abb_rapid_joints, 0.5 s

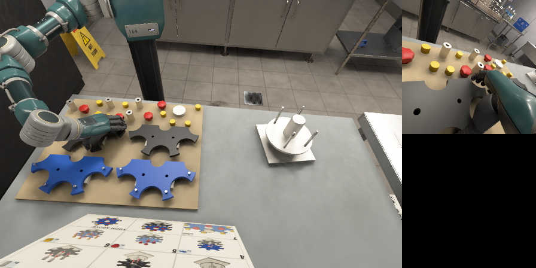R joints 82 43 -87 71 126 -96 -95, 516 -175 31, -13 1 -99, -58 81 9, 96, tips 15 -19 119, 21 113 120, 4 115 120, -13 115 116, -28 109 99. Torso joints 638. Base. Camera 991 37 611, -56 17 -81, 24 97 4
MoveAbsJ [82.2,43.2,-87.5,71.2,126.3,-95.8,-95.2], vmax, fine, tool0;
g_MoveTo 96.0;
Set_thumb [15.3,-19.1,118.6];
Set_index [21.0,112.9,119.5];
Set_middle [4.0,115.3,120.1];
Set_ring [-12.5,115.0,116.5];
Set_little [-27.5,109.4,98.7];
Set_torso [637.6];
Set_base [0.0,0.0,0.0];

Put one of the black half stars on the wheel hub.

MoveAbsJ [82.2,43.1,-87.5,71.1,126.3,-95.8,-95.2], vmax, fine, tool0;
g_MoveTo 84.6;
Set_thumb [15.3,-7.5,122.6];
Set_index [24.1,75.0,125.0];
Set_middle [2.9,79.0,126.2];
Set_ring [-16.7,77.1,121.6];
Set_little [-28.4,111.7,97.0];
